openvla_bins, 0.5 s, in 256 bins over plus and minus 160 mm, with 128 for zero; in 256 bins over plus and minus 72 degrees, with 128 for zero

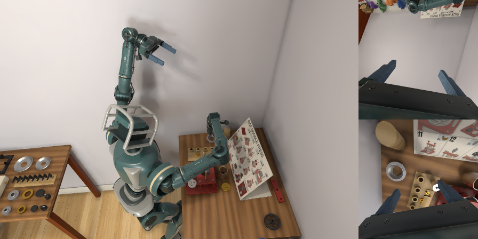R 235 127 1621, 10 67 74, 44 64 -64, 96. L -54 -292 1113, 85 52 -7, 43 -63 65, 110. Base. Camera 2212, -10 -67 -73

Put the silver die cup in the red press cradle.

128 128 128 128 128 128 223 128 128 128 128 128 128 255 120 119 140
